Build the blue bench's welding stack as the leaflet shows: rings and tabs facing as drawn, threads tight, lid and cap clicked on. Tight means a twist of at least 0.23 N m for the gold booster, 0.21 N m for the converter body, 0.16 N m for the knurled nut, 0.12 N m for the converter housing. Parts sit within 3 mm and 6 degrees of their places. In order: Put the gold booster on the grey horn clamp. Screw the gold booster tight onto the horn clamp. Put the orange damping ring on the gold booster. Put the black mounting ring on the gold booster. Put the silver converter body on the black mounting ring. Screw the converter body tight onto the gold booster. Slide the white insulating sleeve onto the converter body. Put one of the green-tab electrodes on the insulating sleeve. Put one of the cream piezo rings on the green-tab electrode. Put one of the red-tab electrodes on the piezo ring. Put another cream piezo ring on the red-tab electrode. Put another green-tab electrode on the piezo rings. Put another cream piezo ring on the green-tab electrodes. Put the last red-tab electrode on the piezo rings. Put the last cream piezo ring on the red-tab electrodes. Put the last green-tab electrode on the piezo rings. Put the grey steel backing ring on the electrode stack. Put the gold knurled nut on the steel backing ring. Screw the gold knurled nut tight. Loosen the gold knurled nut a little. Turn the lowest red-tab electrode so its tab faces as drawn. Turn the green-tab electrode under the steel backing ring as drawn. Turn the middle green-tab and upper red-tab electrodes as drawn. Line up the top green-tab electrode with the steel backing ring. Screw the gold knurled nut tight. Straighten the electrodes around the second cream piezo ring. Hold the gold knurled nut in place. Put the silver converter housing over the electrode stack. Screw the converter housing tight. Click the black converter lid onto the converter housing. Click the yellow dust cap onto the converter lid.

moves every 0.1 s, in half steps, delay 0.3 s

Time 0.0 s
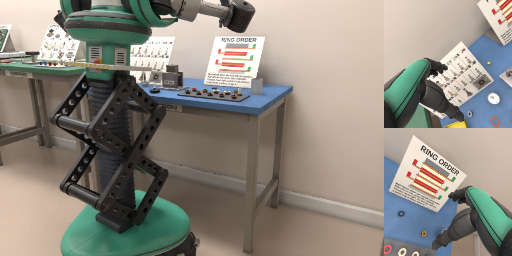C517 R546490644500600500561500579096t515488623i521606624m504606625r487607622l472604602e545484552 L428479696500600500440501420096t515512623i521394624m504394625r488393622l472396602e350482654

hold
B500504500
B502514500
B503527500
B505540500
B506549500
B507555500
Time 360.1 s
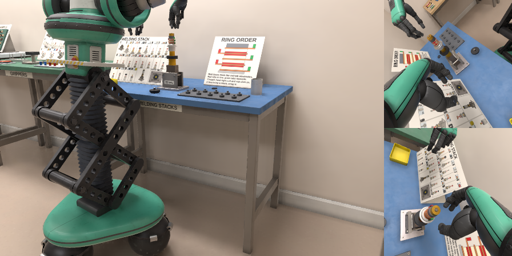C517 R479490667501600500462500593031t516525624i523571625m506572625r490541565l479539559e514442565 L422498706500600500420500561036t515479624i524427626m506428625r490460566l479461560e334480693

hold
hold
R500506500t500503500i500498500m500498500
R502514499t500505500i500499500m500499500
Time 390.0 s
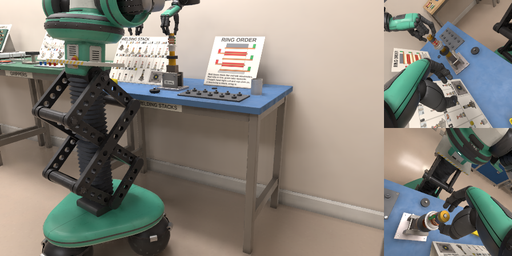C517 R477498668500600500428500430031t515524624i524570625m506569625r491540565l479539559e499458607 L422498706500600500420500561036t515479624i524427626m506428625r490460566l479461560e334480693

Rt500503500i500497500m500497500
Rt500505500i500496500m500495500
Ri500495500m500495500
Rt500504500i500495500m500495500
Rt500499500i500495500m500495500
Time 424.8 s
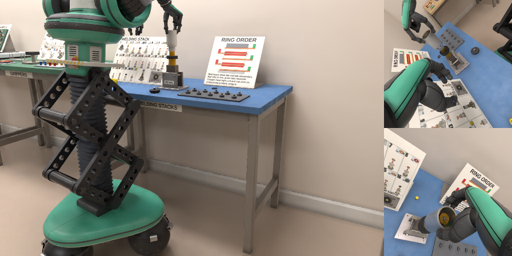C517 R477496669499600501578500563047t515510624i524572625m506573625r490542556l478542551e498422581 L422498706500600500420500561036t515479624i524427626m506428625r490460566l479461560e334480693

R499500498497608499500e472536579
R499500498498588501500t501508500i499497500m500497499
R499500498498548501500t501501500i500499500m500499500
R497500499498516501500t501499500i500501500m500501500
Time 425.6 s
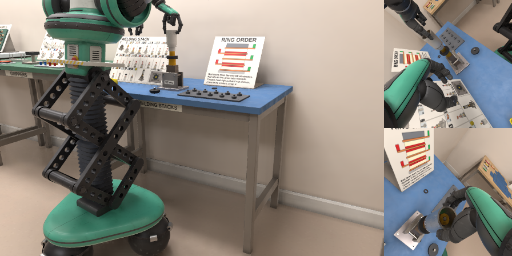C517 R478496668500600501595500469051t515508624i524573626m506574625r490542556l478542551e487425601 L422498706500600500420500561036t515479624i524427626m506428625r490460566l479461560e334480693

Rt500498500i500510500m500510500r500498506l501498505
Rt500501500l500499503
Rt500504500m500501500l501499505
Rt500504500r500500502l500499504
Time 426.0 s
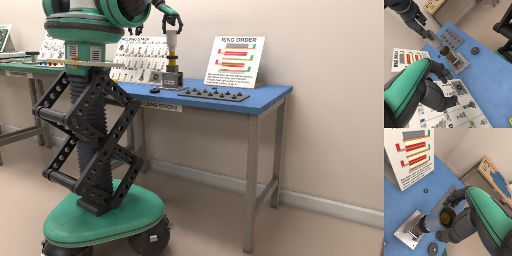C517 R478497668500600501595501470064t515504624i524583626m506584626r490540559l478541553e487425601 L422498706500600500420500561036t515479624i524427626m506428625r490460566l479461560e334480693

Rr500500502
R500498500500482500500i499500500r500500502l500500502
R501498502500442500500r500500502
R499498503500408500500r500500502l501500501
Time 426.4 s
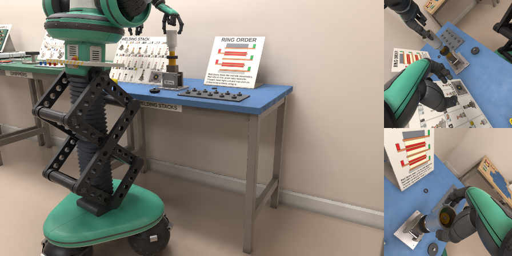C517 R478497668500600501595501470062t515508624i524585626m506585625r490540563l478539558e487425601 L422498706500600500420500561036t515479624i524427626m506428625r490460566l479461560e334480693

R498500501500394500500e551494429
R498500501500392500500
R497498502502390499500e559516418
R496500500501390502500
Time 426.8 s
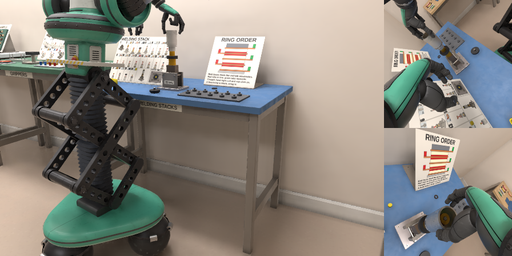C517 R478497669500600500597500524062t515508624i523585626m506585625r490540566l479539559e494424591 L422498706500600500420500561036t515479624i524427626m506428625r490460566l479461560e334480693

R497500499501392502500e558542420
R497500499501394502500
R497498499503398501500
R497498499503400501500e535554461
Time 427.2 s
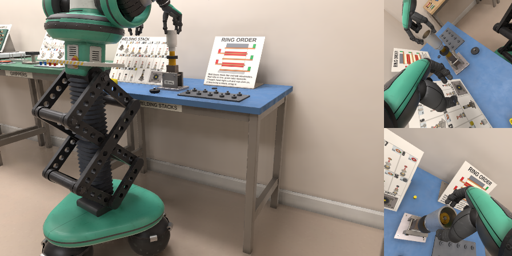C517 R477496669500600500553500585062t515508624i523585626m506585625r490540566l479539560e506430575 L422498706500600500420500561036t515479624i524427626m506428625r490460566l479461560e334480693

R500500500501404502500
R498500501501404502500e532584503
R499500498499400503500
R502502496499396503500
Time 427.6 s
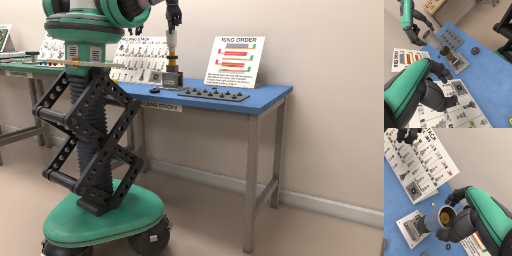C517 R476496669501600500485500599062t515508624i523585626m506585625r490540566l479539560e513440567 L422498706500600500420500561036t515479624i524427626m506428625r490460566l479461560e334480693

R499500498499392503500
R497500499499392503500t500502500i500499500m500498500
R497500499498390501500t500505500i500496500m500495500
R499500498498390501500m500495500e465516592
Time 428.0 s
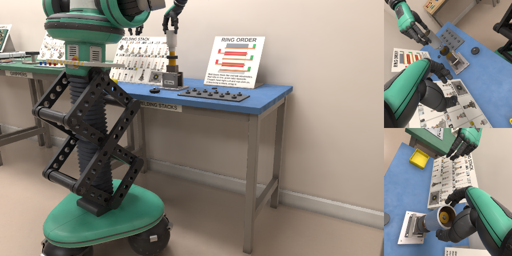C517 R477497668501600500423501564062t515508624i523585626m506585625r490540566l479539560e516455575 L422498706500600500420500561036t515479624i524427626m506428625r490460566l479461560e334480693

R498500497498390501500t500505500i500496500m500495500
R498498497498396501500t500499500i500496500m500495500e450500589
R496498498498430501500i500495500m500495500
R497498499497470499500i500495500m500495500
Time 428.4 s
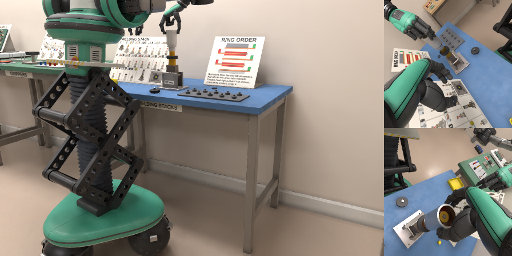C517 R477497668501600501400501492053t515513624i523581626m506579626r490540566l479539560e510460592 L422498706500600500420500561036t515479624i524427626m506428625r490460566l479461560e334480693

Ri500494500m500501500
Rt500502500i500499500m500499500
Rt500507500i500498499m500497499l500500499
Rt500511499i500496499m500494498r500500497l500500497
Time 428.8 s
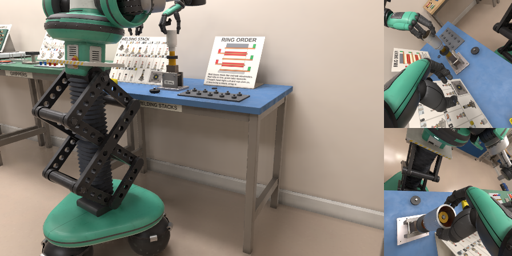C517 R476497668500600501408501461050t515510624i523576626m506575626r490540566l479539560e505459600 L422498706500600500420500561036t515479624i524427626m506428625r490460566l479461560e334480693

Rt501513499i500494499m500493498
Rt501511499r500500497l501500497
R500500500500504500500t501512499i499493499m500493499r500500497l501501498
R500500500500538500500l501501498
R500500500500580500500r500500497l500500498e541498435
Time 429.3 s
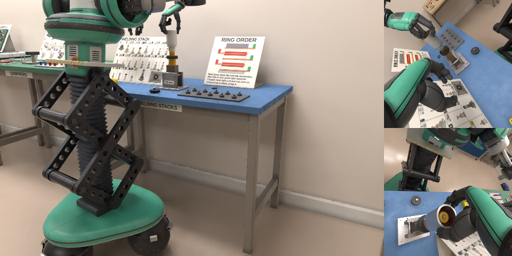C517 R476497668501600500408501461048t515513624i524576625m506575625r490540563l479539557e505459600 L422498706500600500420500561036t515479624i524427626m506428625r490460566l479461560e334480693

R502500499501604502500
R503500501501608502500r500501497l500500498e543492406
R501500502501608502500
R501500502500610500500e523474415
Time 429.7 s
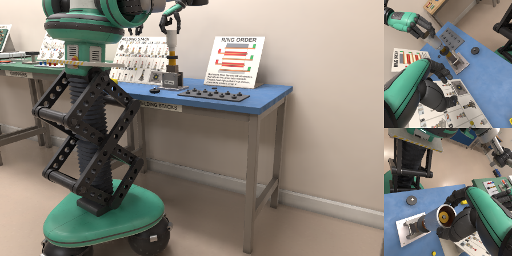C517 R476497668501600500400501497047t515512625i524575625m506574626r490540560l479540554e512459589 L422498706500600500420500561036t515479624i524427626m506428625r490460566l479461560e334480693

R500500500502608499500m500493498r499501499l500501499
R500500500503606501500e503454438 Le500500500
R500500500503602501500
R500500500501600502500r500501499l500501499
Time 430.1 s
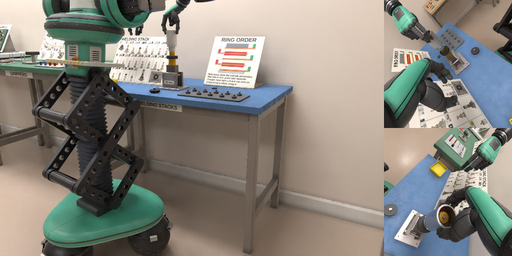C517 R477497669501600499426501567047t515512625i524575625m506574626r490541558l479540552e517454573 L422498706500600500420500561036t515479624i524427626m506428625r490460566l479461560e334480693

R500500500500600500500
R499500498500602500500e475444521
R499500498501604497500
R500500500501606497500
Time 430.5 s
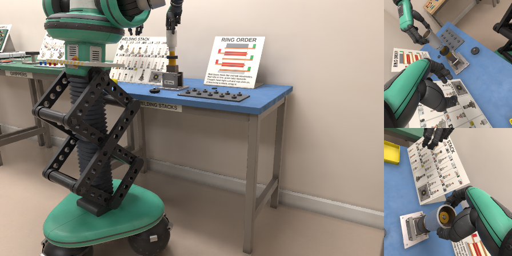C517 R477497669500600500488500599047t515512624i524575625m506574625r490542556l478542551e515445568 L422498706500600500420500561036t515479624i524427626m506428625r490460566l479461560e334480693

R500500500499608498500e453454578
R499500498499610498500
R499500498499610498500t503513498r500501499e440468588
R499500498499610498500
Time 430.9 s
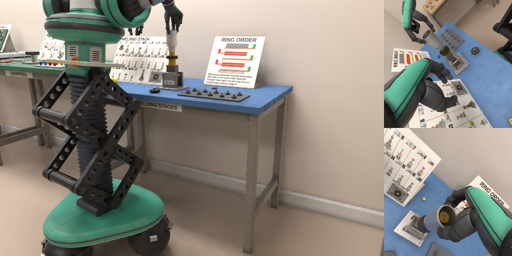C517 R477497669499600501558500581047t514512624i524575625m506574625r490542556l478542551e508435578 L422498706500600500420500561036t515479624i524427626m506428625r490460566l479461560e334480693

R499500498499610498500e439490582
R497498499499610498500
R497498499499586498500t501506500i500497500m500497500
R498498501499544498500t499500500i500499500m500499500
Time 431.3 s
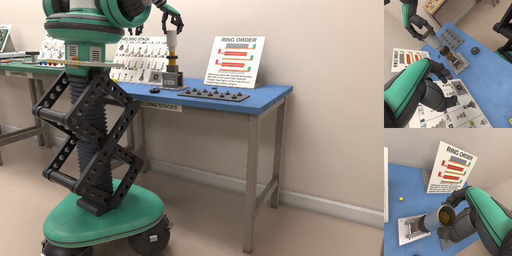C517 R477497668499600501598501518047t515512624i524575625m506574625r490543556l478542551e497431595 L422498706500600500420500561036t515479624i524427626m506428625r490460566l479461560e334480693

Rt500499500i500501500m500501500
Rt501498500i500502500m500501500
Rt501498500i500502500m500502500
R498500501t501497500i500503500m500502500
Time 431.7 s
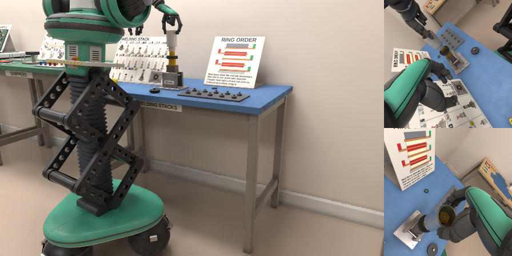C517 R477497668500600501595500470049t514511624i524576626m506575626r490543556l478542551e491432602 L422498706500600500420500561036t515479624i524427626m506428625r490460566l479461560e334480693

Rt500496500i500508500m500510499r500498504l500499503
Rt500498500i500507500m500508499r500499503
Rt500501500r500498506l501498505
Rt500501500r500500504l500499503
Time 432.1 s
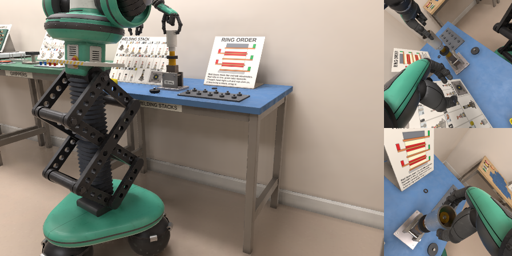C517 R477497668500600501595500470055t515509624i524579626m506579626r490543556l478542551e491432602 L422498706500600500420500561036t515479624i524427626m506428625r490460566l479461560e334480693

Rt500501500m500499500r500500503l500500503
Rr500500502l500500502
R500500500500478500500r500500502
R500500500500438500500r500500502l500500501
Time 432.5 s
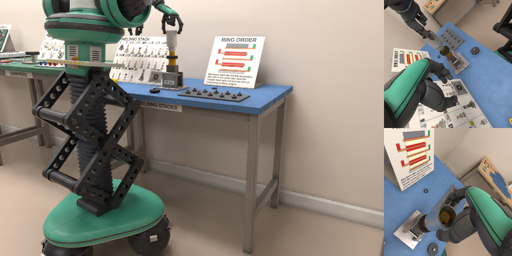C517 R477497668500600501595500470062t515508624i524585626m506586625r490541562l478540556e491432602 L422498706500600500420500561036t515479624i524427626m506428625r490460566l479461560e334480693

R500498500500406500500r500500502l500500501e541488439
R500498500500394500500
R500498500500392500500r500499501e555506420
R498498501501390502500l501499501
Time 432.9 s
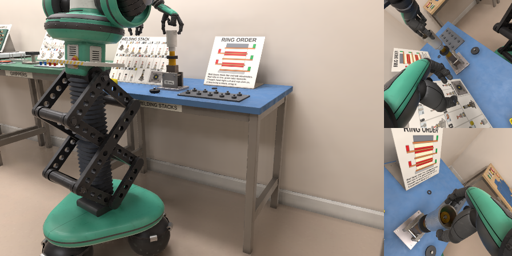C517 R477497668500600500600500497062t515508624i524585626m506585625r490541564l478540558e496431596 L422498706500600500420500561036t515479624i524427626m506428625r490460566l479461560e334480693

R498498501501390502500e556530412
R498500501500392500500
R498500501500394500500
R500500500501396502500e534548443
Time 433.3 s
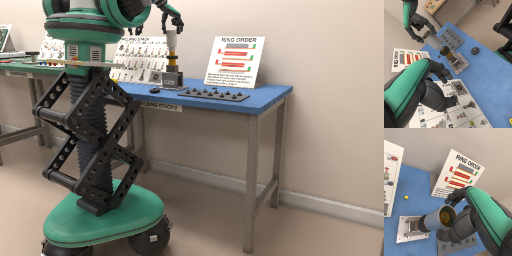C517 R477496669500600500573500568062t515508624i524585626m506585625r490540566l478539559e507434579 L422498706500600500420500561036t515479624i524427626m506428625r490460566l479461560e334480693

R500500500502398503500
R500498500502400503500
R500500500501400502500e518566508
R500500500501398502500
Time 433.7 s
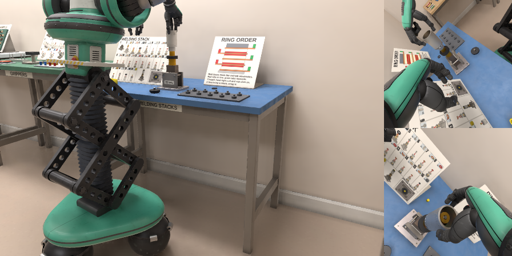C517 R477497669501600500507500600062t515508624i524585626m506585625r490540566l479539559e514444568 L422498706500600500420500561036t515479624i524427626m506428625r490460566l479461560e334480693

R500502500499396503500
R498498501499394503500
R497500499499392503500t500504500i500497500m500497500e482526577
R496500498499392503500t500506500i500495500m500495500
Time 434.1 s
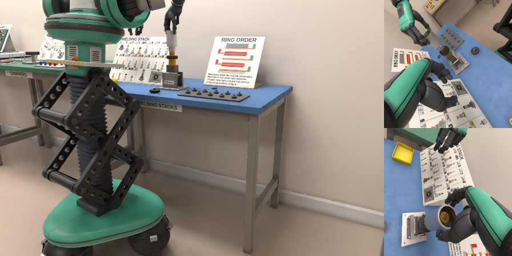C517 R477497668502600500440501580062t515508624i524585626m506585625r490540566l479539559e517456572 L422498706500600500420500561036t515479624i524427626m506428625r490460566l479461560e334480693

R496498498498392501500
R498502497497392499500t500505500i500495500m500495500e454508596
R497500499498400501500t500499500i500495500m500495500
R497498499498438501500t500499500i500495500m500495500
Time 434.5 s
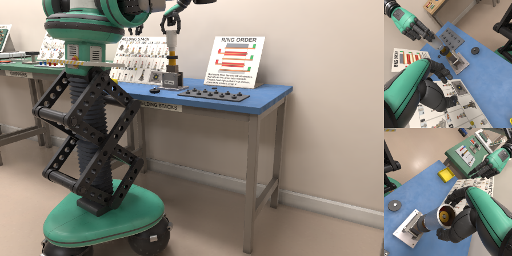C517 R477497668501600501404501526056t515511624i524582626m506582625r490540566l479539559e514459584 L422497706500600500420500561036t515479624i524427626m506428625r490460566l479461560e334479693

R497498499497476499500i500494500m501500500
Rt500506500i500499500m501500500
Rt500511499i499498499m500498499r500501498l500500498
Rt501515499i499496499m500495499r500500497
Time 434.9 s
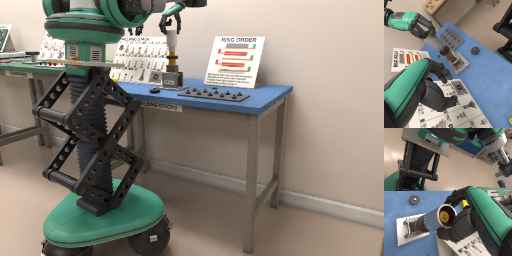C517 R476497668499600501407500463050t515511624i524577626m506576625r490540566l479539559e506461599 L422498706500600500420500561036t515479624i524427626m506428625r490460566l479461560e334480693

Rt502513499r500500497l501500497
Rt502513499i500493499m500494499r500500497
Rr500500497l501501498
R499498498500510500500r500500497l500500498
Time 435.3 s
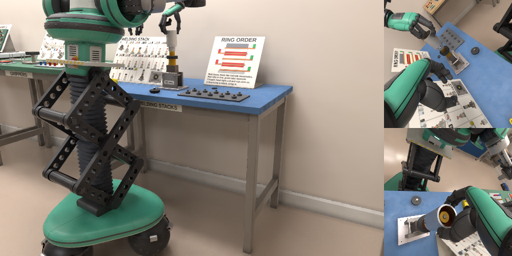C517 R477497668500600500408500462048t515514624i523577625m507576625r490540564l479539558e505461600 L422498706500600500420500561036t515479624i524427626m506428625r490460566l479461560e334480693

R500498500500546500500r500500497l500500498e525496463
R500500500500584500500
R500498500500606500500i499494499r500501497l500501498
R500498500501610502500e542490404
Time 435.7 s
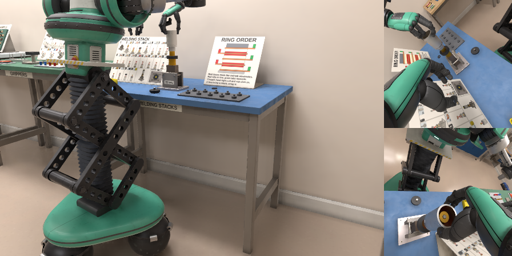C517 R476497668501600500406501467048t515513624i524576625m507576625r490540560l479539555e507460597 L422498706500600500420500561036t515479624i524427626m506428625r490460566l479461560e334480693

R500498500503610501500
R500498500503608501500r499501499l500501499
R498500501503606501500e512464429
R498500501501604502500
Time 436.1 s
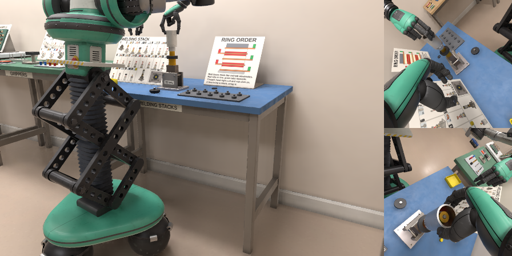C517 R477497668501600500407501538047t515513624i524576625m507576625r491541557l479540552e516458579 L422498706500600500420500561036t515479624i524427626m506428625r490460566l479461560e334480693

R498498501501602502500r500502499l500501499
R498498501500600500500
R498500501502600499500
R498500501502602499500e477448527
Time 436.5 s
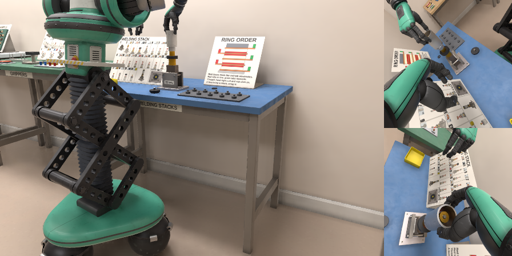C517 R477497668500600500458500591047t515513624i524576625m507576625r490542556l478541552e517451568 L422498706500600500420500561036t515479624i524427626m506428625r490460566l479461560e334480693

R500498500502606499500
R500500500499608498500t504513499
R500500500499610498500e452454581
R500498500499610498500
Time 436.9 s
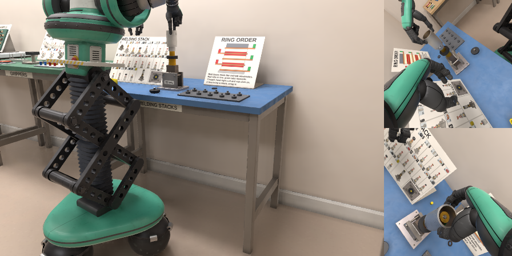C517 R477497668499600500527500596047t514513624i524576625m507576625r490543556l478542551e513441572 L422498706500600500420500561036t515479624i524427626m506428625r490460566l479461560e334480693

R500498500499610498500
R498498501499608498500e438482589
R498500501498608497500e436484581
R500500500498608497500t503512499i499495500m500496499e433484571
